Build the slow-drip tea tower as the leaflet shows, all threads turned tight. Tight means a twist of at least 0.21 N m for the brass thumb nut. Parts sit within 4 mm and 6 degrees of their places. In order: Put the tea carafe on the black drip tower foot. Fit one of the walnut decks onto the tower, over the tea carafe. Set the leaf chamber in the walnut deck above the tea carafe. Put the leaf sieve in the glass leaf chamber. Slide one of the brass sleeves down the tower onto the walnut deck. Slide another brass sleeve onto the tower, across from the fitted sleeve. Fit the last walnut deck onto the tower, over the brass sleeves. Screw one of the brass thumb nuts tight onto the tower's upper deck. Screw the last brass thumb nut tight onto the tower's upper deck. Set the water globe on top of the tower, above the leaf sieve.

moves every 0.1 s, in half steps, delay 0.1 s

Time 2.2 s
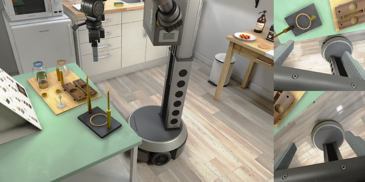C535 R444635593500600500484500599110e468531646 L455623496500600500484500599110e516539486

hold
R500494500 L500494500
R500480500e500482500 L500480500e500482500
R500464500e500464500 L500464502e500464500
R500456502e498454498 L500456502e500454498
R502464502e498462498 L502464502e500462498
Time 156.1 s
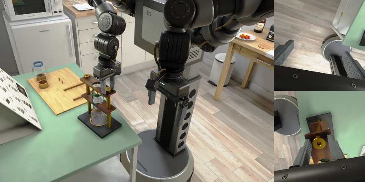C535 R474647458500600500439500421037e451550510 L524614384500600500439500580110e583530404

R500500500500386500500
R498498502500386500500
R500498502500388500500e508490501
R500500500500386500500e502500500
R500502500500386500500
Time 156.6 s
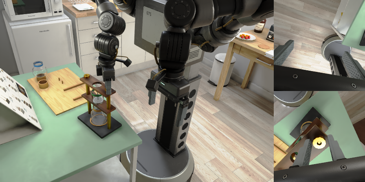C535 R474646458500600500532500405037e455544510 L524614384500600500439500580110e583530404

R500500500500388500500e500500500
R500498500500388500500e498500500
R500498500500386498500e496504501
R498500502500386500500e498502500
R500500502500386500500e500500500
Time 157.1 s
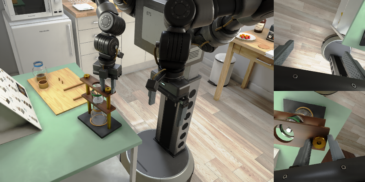C535 R473646458500600500599500483037e455545510 L524614384500600500439500580110e583531404

R500500500500386500500e500502498
R500500500500386500500e502500500
R500500500500386500500e500502500
R500500502500386500500e500500500
R500500502500394500500e500500500
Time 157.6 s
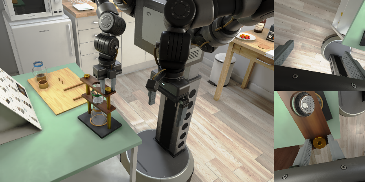C535 R474646458500600500575500566037e455545510 L524614384500600500439500580110e583531404

R500500500500430500500
R500500500500470500500
hold
R500500500500500500493
hold
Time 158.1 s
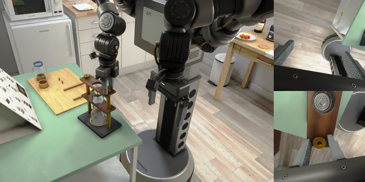C535 R474647458500600500542500591037e456545510 L524614384500600500439500580110e583531404

R498500502500500500493
R500500502500500500493
hold
R500498500500502500493
hold
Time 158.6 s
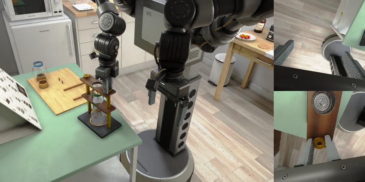C535 R473647458500600500542500591026e456545510 L524614384500600500439500580110e583531404

hold
R500498500500506500500
R500498500500544500500
R500498500500584500500
R500498500500608500500
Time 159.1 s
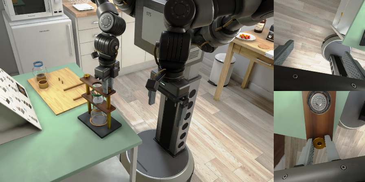C535 R473647458500600500559500581025e455545510 L524614384500600500439500580110e583531404

R500498500500612500500
R500498500500614500500
R500498500500616500500
R500498500500616500500
R500498498500614500500
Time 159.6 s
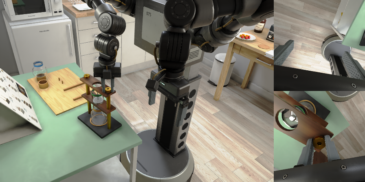C535 R474647458500600501600500496025e449552510 L524614384500600500439500580110e583531404

R500498498500614500500
R500498498500616500500e488520500
R500500498498614500500e496502501
R500500498500614500500
R500500500500614500500e500496502
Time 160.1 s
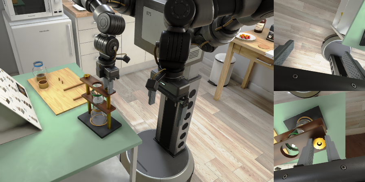C535 R474647458501600500543500410025e446558510 L524614384500600500439500580110e583530404

R500500500500614500500
R500500500500614502500e504496499
R498498500500616502500e502498500
R498498500500616502500e504494499
R498498500500616500500e502498500
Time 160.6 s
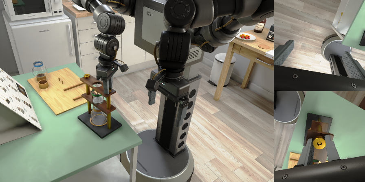C535 R474647458500600500457500410025e446558510 L524614384500600500439500580110e583530404

R498498500500614500500e504494499
R498500500500614500500e504498497
R500500500500614500500e504496497
R500500500500608500500e504498497
R500500500500572500500
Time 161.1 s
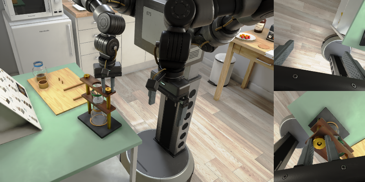C535 R474647458500600499401500485025e446557510 L524614384500600500439500580110e583530404

R500498500500534500500
R498498502500510500504
hold
hold
hold
hold
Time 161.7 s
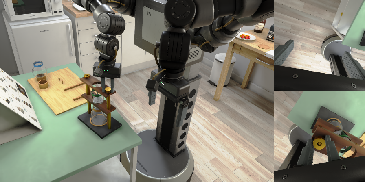C535 R474647458500600499400500507026e446558510 L524614384500600500439500579110e583530404

R500500502502502500517
R500496502
R500480502
R495462505500498500500
R473452524500494500500
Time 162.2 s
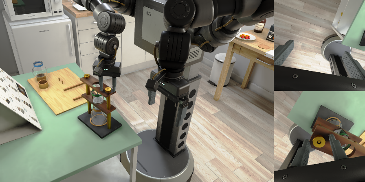C535 R473644458500600500400500508043e447557510 L524614384500600500439500580110e583530404

R448456546500492500500e463452554
R427474567500492500500e450452572
R416494577500490500500e441470577
R413506579500490500500e435488580
R412508577500490500500
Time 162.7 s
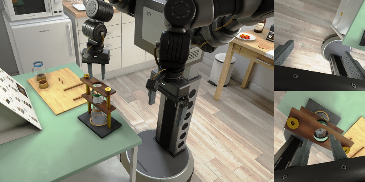C535 R456638473500600500400500499043e434547527 L524614384500600500439500580110e583530404

R415508579502488500500
R416508579502488500500
R416510579500490500500e454500584
R414514577500490500500
R414518577500490500500
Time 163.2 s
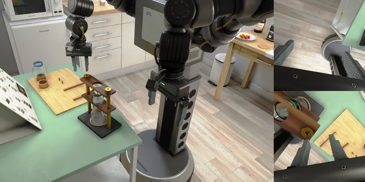C535 R437640491500600500400500491043e422547544 L524614384500600500439500580110e583530404

R416524577502490500500
R418528575502490500500
R416528575500490500537
R416530577500490502500
R416530577500490502500
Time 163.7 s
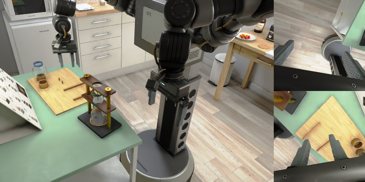C535 R413647512500600500402500481048e412553568 L524614384500600500439500580110e583530404

R416530575500490500500
R416528575500490500500
R416528575500490500500
R416530575500490502500e489536560
R418530575500490502500
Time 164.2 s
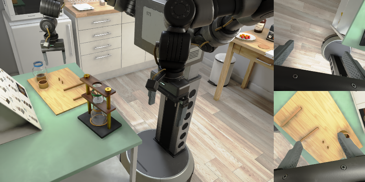C535 R394654529501600500404501473080e409559582 L524614384500600500439500580110e583530404

R418530577500490502500
R416528577500490500500e494538541
R416528575500490500500
R416530575500490502500
R418530573500490502500e496534515
